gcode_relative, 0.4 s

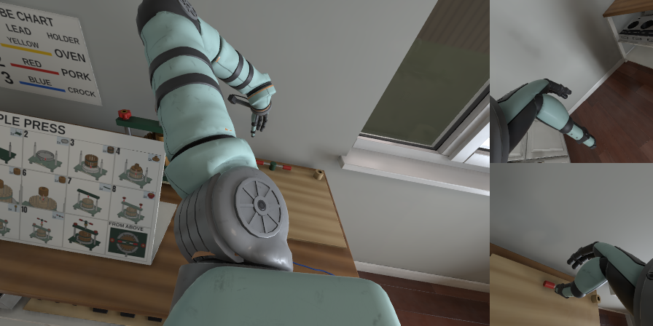R 42 -749 977, 0 1 -100, -37 -93 -1, 42, tips 12 12 105, 18 66 105, 3 67 105. L 395 396 1072, 0 0 -100, -100 0 0, 81, tips 13 10 103, 18 -89 104, 3 -89 105. Base. Head -85 38. Camera 86 -86 1345, -3 -79 -62, -98 -9 16

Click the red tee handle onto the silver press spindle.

T1 G91 G1 X-71.6 Y-11.2 Z-59.2 A-0.3 B0.2 C15.5 S42.4
T2 G91 G1 X-0.3 Y-0.1 Z0.1
